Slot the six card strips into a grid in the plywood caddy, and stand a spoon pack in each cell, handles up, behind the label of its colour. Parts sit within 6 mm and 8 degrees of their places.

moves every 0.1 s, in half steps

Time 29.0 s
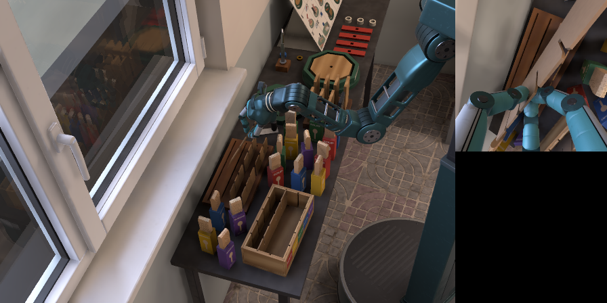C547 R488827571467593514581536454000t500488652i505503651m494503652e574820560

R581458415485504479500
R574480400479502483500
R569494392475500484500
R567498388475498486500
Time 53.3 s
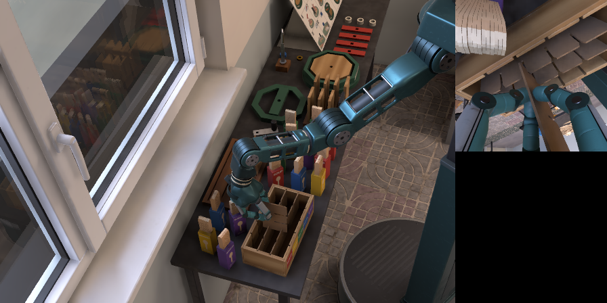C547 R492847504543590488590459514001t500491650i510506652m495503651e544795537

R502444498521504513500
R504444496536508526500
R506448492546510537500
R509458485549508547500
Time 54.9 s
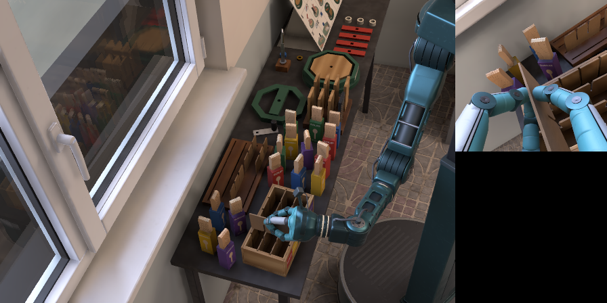C547 R495838490423546544560575527001t500491650i510506652m495503651e587826524

R500512500
hold
hold
R498506504494502502500
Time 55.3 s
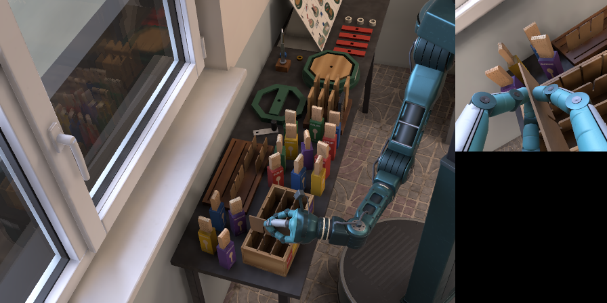C547 R495840490422545543559576528001t500491650i510506652m495503651e588826524

R496510504490504503500
R496514504492504504500
R498514502494502504500
R500510502
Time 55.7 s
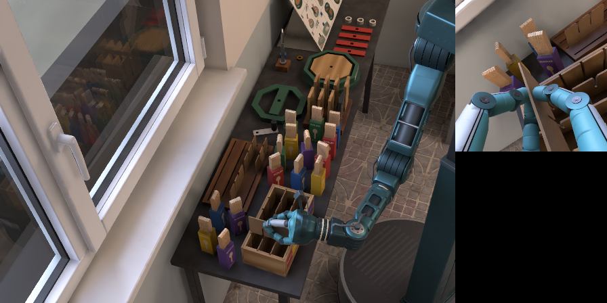C547 R494843490422545542558579522001t500491650i510506652m495503651e587826524

R500504502
R500502500
hold
hold
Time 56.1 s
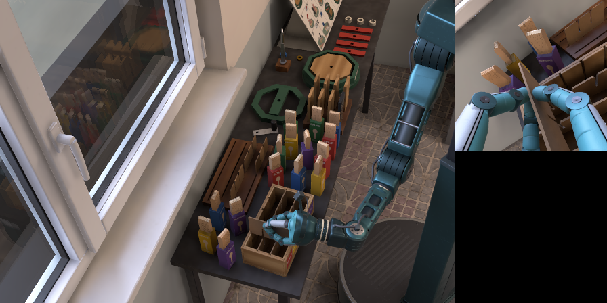C547 R494843490421545542557579522001t500491650i510506652m495503651e587826524

hold
R502502500
R502504500500500498500
R502506500
R500508500
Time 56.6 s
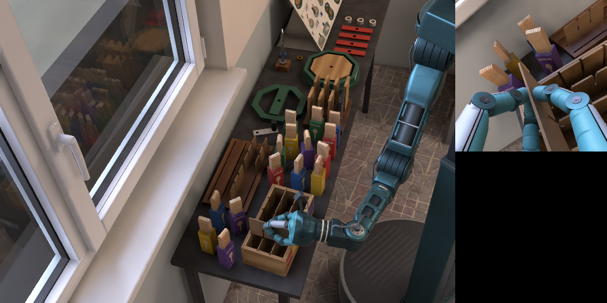C547 R494844490422546542558578522001t500491650i510506652m495503651e587826524

R500510500
R500512500
R500510500
R500508500
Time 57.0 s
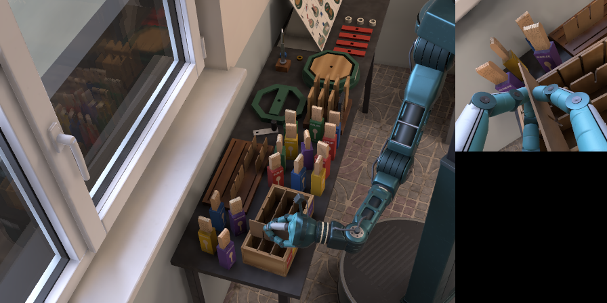C547 R494846490422546542558578522001t500491650i510506652m495503651e587825524

R500504500
hold
hold
R500508500t500505498i489493494m510494494
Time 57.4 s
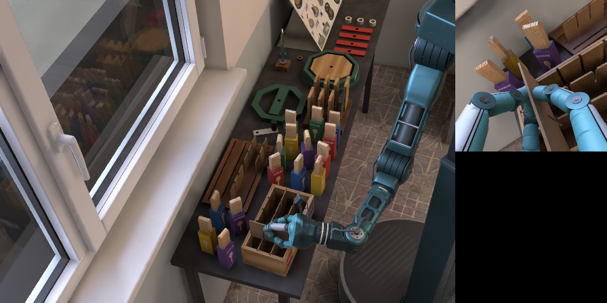C547 R494847490422546542558578522001t500491650i510506652m495503651e587825524

R500516500t500503498i491495495m507496495
R498524502502498502500t500502499i493496496m506497496
R498528500t500501499i494496497m505497497
R500524500i495497498m504498498
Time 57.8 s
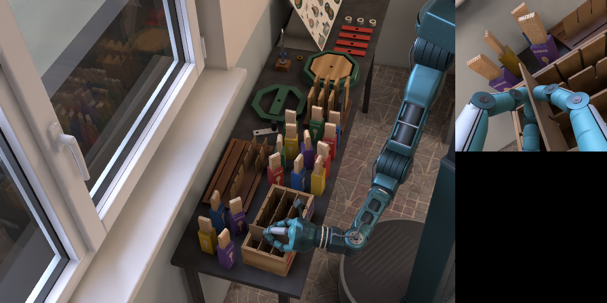C547 R494852490421545542557579523002t500491651i510506652m494503651e587825523

R500516500498500498500t500501500m503498498
R498512502493500486500t500500501i496497498
R498512502488500473500m502499499
R498508502484500465500
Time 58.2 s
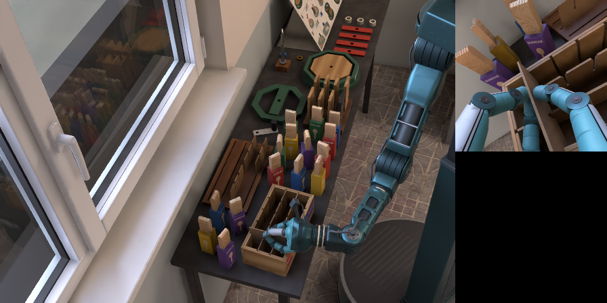C547 R494855490427557539566572519003t500490652i511506652m494504652e586825524

R498508502480500459500i496498498
R496504502479500455500t500500499
R496502502477500453500
R494500502477500451500
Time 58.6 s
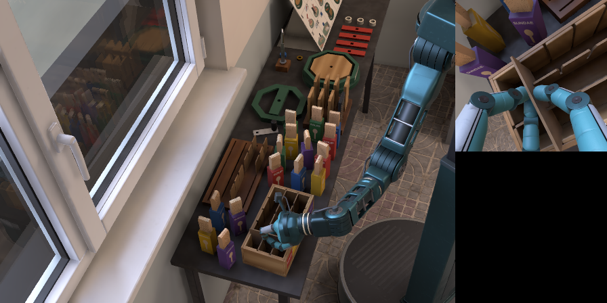C547 R494857491450582529586549509003t500489651i511506652m494504652e582824525

R494500502477500451500
R496502502477500453500
R496506502479498455500
R496508502480498461500
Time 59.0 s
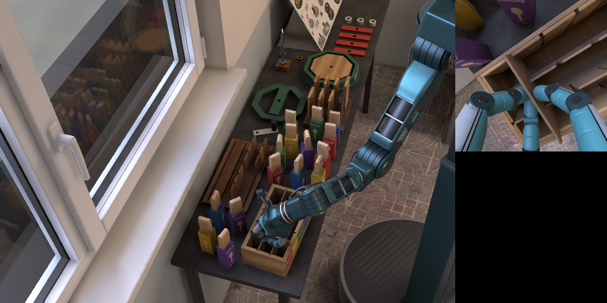C547 R493858491480597515598519505003t500489651i511506652m494504652e572819526

R496508500484500467500
R500504500491500479500
R500500500496500492500
hold
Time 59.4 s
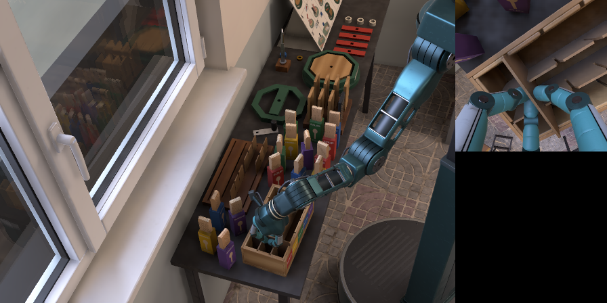C547 R493859490492599509600507504003t500490651i511506652m494504652e567815526

R500500500
hold
Rm502499499
Rt500499501i498499499m500500499
R502498500t500497501i500500499m496502500
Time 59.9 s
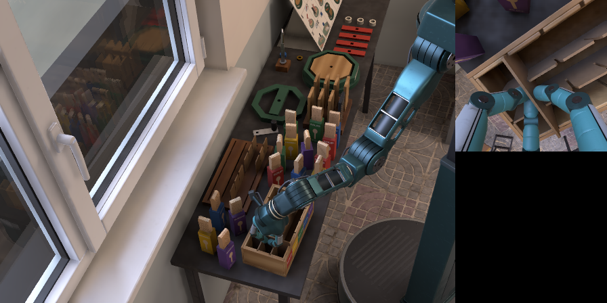C547 R494859490492599509600508504004t500489651i511506652m493504652e567815526

Rt500496501i501501500m494503501
Ri501501500
Rt500497501m495503501
Rm494503501
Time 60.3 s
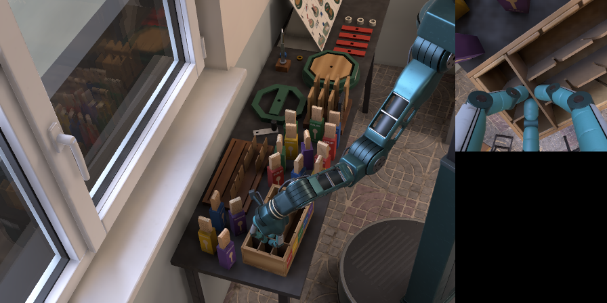C547 R494859491492599509600508504008t500487651i512507652m491505651e567815526

R500496500t500497502m494503502
R500488500m494504503
R500484500
R500484500m496502502
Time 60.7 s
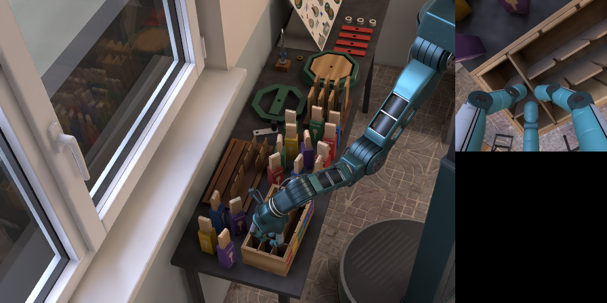C547 R494856491492599509600507504014t500484653i512507652m485509653e567815526

R500488500t500501499m500500501
Rm502499499
Rm503498498
Rm502499499
R500496500t500497500i503502500m498501500
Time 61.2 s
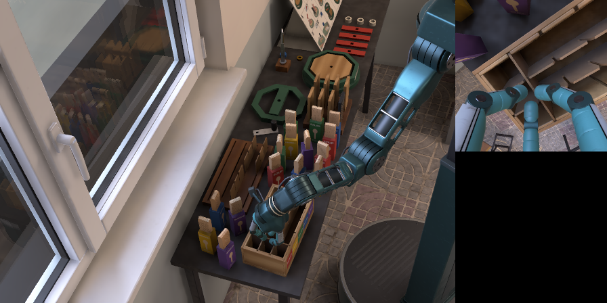C547 R494855491492599509600508504012t500485652i512507652m487508652e566814526

R500474500500504500500t500493500i506504500m495503500
R498450504500510500500m495503500
R492434532498518500500
R486438565498526498500
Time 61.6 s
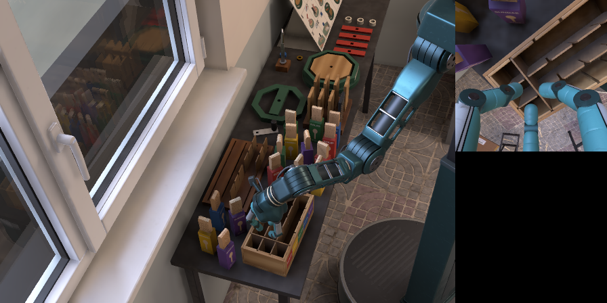C547 R493845495493599509600508495025t500479652i518510652m482510653e564812525

R478458597498534498500
R471480616498538498500
R470496624498542498500
R472500625498546498500
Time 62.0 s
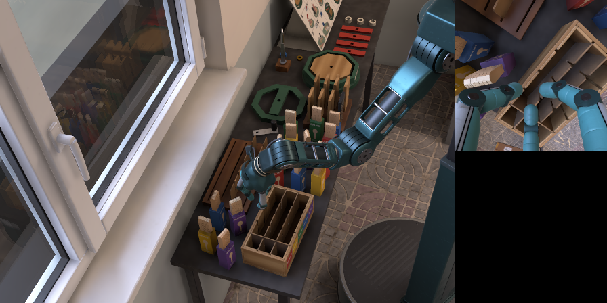C547 R487841518497600508594506467026t500479652i518511652m482511653e559813534

R476500625498550498500
R480500625496552498500
R488500628496552498500
R500500626496552496500
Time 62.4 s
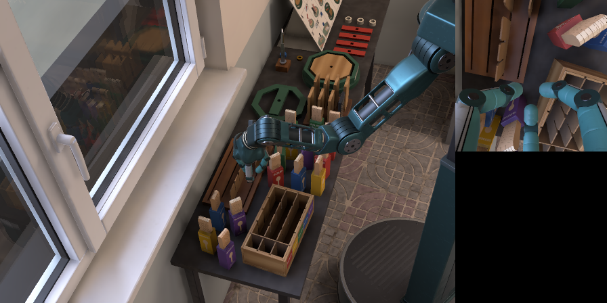C547 R484841544501600505576503435026t500479652i518511652m482511653e554813545

R512500627498552496500
R523500624498552498500
R529500622498548498500
R531500622498546498500
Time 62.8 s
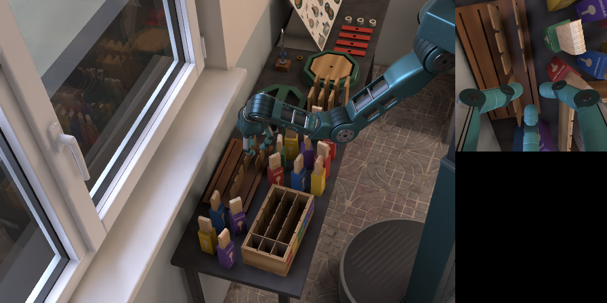C547 R489841570504600502547500412026t500479652i518511652m482511653e553814557

R531506624498544496500
R529516618498540496500
R523542590498532498500
R515564557498526498500
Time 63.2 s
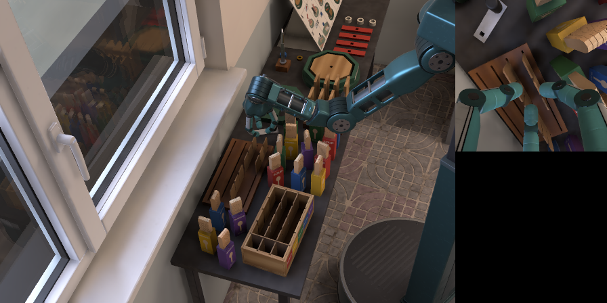C547 R494847592506600498522497403026t500479652i518511652m482511653e554815569

R508568527500516498500
R502554508502510500500
R500532500
R500512498
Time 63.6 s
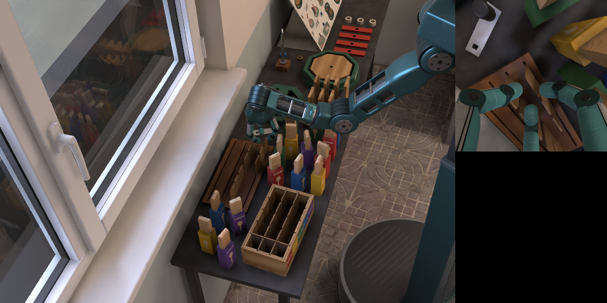C547 R495857594506600498516497401026t500479652i518511652m482511653e557818570

hold
hold
R500508500t500502500i498499500m503499500
R500518500498500500500t500505500i496498500m504497500
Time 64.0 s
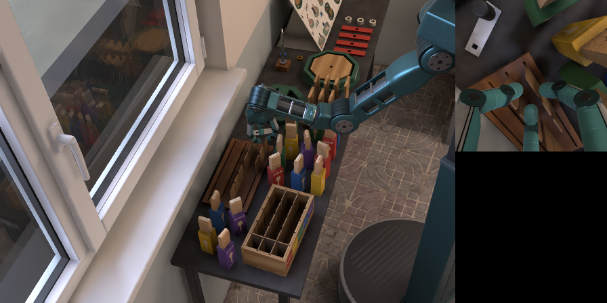C547 R495858594506600498516497401023t500480652i518510652m483510653e557818570

R502526500m505497500
R502528500t500505500i496498500m505497500
R500522500t500505500i496498500m505497500
R500514500t500505500i496498500m505497500
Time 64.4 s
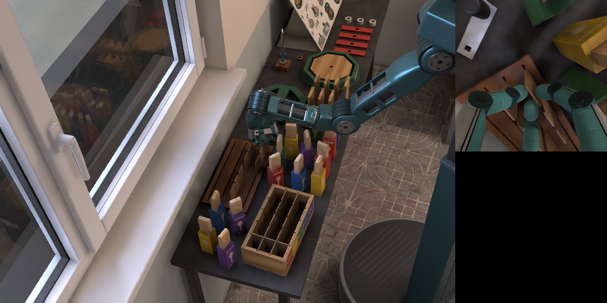C547 R495863594506600497516496401011t500487652i513507653m489506653e558819570

Rt500505500i496497500m505497500
Rt500505500i496497500m505497500
Rt500505500i499500500m505497500
Rt500505500m501500499
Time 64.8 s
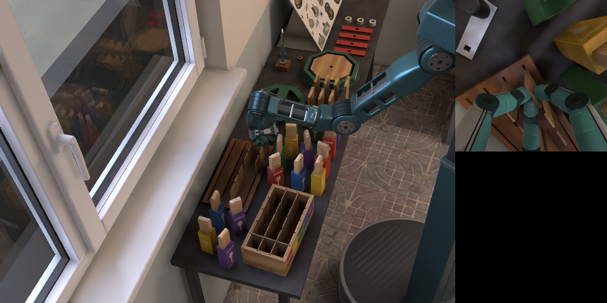C547 R495863594506600497516496401003t500492653i512507653m493504654e558819570

Rt500502498i495497497m505497497
Rt500506496i489494494m510494493
Rt500509494i484491491m515491490
Rt500510494
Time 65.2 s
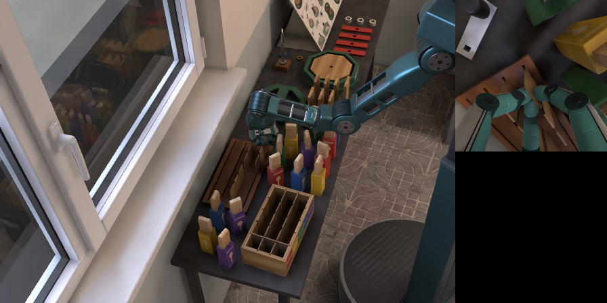C547 R495863594506600497516496401001t500493652i510506652m494504652e558819570

R500498500
R500488500
R500470500502498502500t500509495
R500436500510492505500
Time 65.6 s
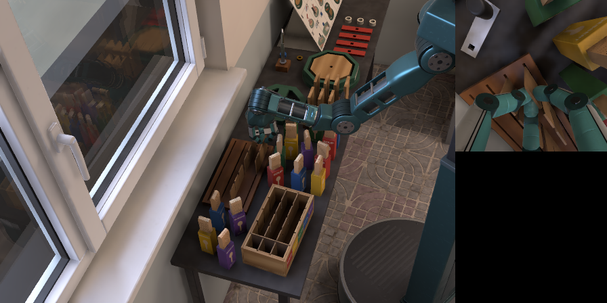C547 R495859594505600499517498401000t500493651i510506652m494504652e558819570

R500406498518486507500
R500382494527480510500
R503376488535476512500
R506384464541470517500
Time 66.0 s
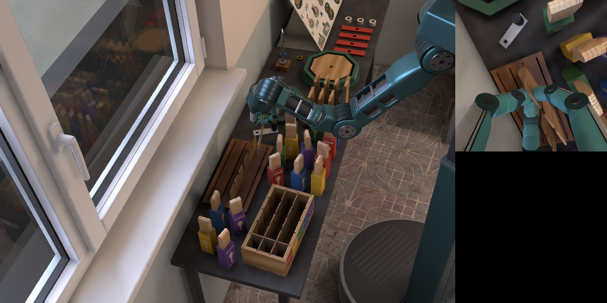C547 R495835592495598519531520407000t500493651i510506652m494504652e558819565

R510398436545468517500
R516432405549466517500
R517466385551464519500
R520492373553462521500
